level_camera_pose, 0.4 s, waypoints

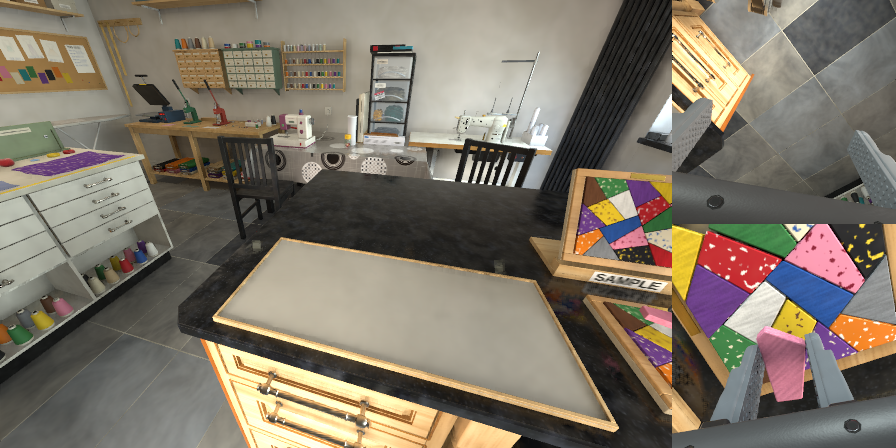R 571 337 268, -1 100 0, -42 -1 -91, 34. L -312 -19 -30, 0 100 0, -92 0 -39, 110. Base. Head -23 31. Camera 414, 0 51 86, 100 0 0
R643584317499600500458499409034 L422495243500600500408500461110 B500500500 E500500

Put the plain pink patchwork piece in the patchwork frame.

R670588310501600500429500430028
